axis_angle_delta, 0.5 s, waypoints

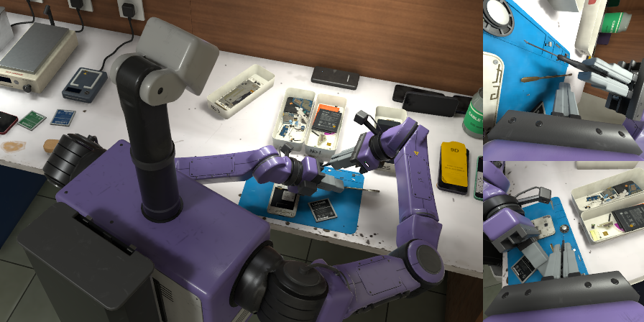R 578 -78 71, -15 69 -71, 98 21 0, 7. L 540 -106 33, 57 -67 -47, 23 -42 88, 0. Base. Camera -346 -445 1165, 54 39 -75, 58 -81 0

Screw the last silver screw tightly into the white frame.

right position: -1.2 -0.2 0.9; gripper: 0.0
left position: -1.1 -0.1 0.1
base: 0.0 0.0 0.0
